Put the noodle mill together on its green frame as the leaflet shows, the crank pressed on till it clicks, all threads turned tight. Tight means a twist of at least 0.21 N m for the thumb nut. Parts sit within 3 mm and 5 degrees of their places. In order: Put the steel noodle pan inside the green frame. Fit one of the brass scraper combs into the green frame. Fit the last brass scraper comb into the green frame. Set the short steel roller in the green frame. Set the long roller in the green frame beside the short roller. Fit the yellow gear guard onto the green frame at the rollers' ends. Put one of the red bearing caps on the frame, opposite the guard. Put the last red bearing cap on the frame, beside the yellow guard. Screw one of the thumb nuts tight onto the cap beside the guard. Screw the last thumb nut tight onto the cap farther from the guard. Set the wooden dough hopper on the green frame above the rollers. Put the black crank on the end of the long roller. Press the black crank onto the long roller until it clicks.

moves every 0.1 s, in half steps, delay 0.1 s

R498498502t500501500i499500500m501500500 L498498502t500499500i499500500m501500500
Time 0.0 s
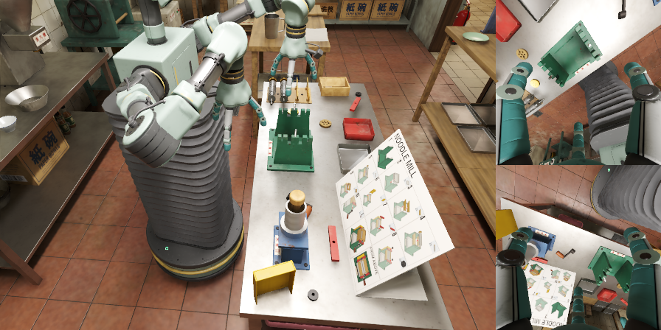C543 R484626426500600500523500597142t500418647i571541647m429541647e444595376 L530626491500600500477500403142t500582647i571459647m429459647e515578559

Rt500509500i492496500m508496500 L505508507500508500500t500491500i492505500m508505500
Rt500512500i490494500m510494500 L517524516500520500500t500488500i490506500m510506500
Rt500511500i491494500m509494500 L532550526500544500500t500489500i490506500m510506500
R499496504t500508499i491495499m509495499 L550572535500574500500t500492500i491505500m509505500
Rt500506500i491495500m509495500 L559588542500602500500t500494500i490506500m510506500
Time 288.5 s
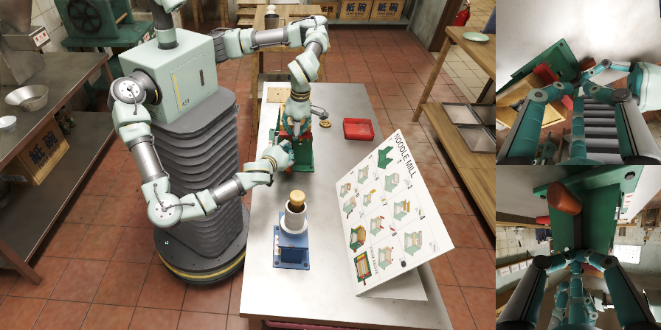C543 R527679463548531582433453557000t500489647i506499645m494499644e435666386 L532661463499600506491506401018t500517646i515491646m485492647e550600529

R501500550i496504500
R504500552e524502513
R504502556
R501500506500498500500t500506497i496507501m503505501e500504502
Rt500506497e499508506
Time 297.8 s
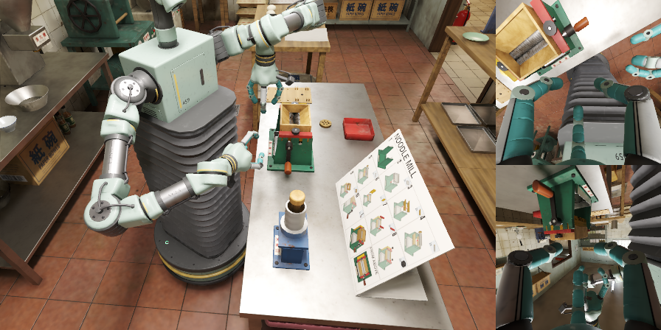C543 R496660444546531583436447555055t500464647i531518646m469518647e404652371 L506638475499600506491505401055t500536646i531482647m469482647e546585529

hold
hold
hold
hold
hold
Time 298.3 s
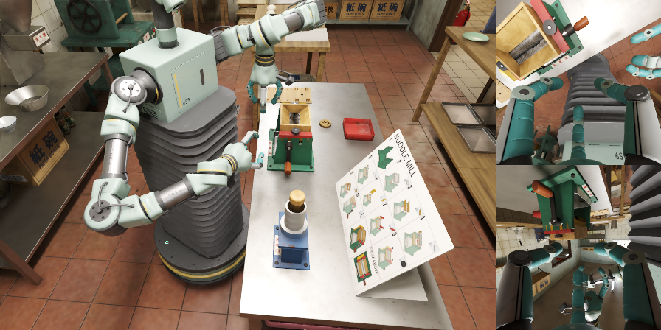C543 R496660444546531583435447555055t500464647i531518646m469518647e404652371 L506638475499600506491505401055t500536646i531482647m469482647e546585529

hold
hold
hold
hold
hold
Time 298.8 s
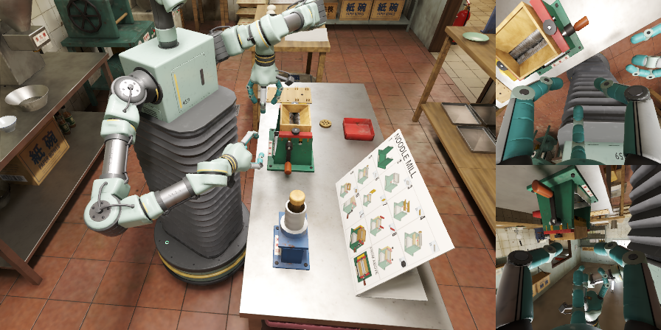C543 R496660444546531583435447555055t500464647i531518646m469518647e404652371 L506638475499600506491505401055t500536646i531482647m469482647e546585529

done
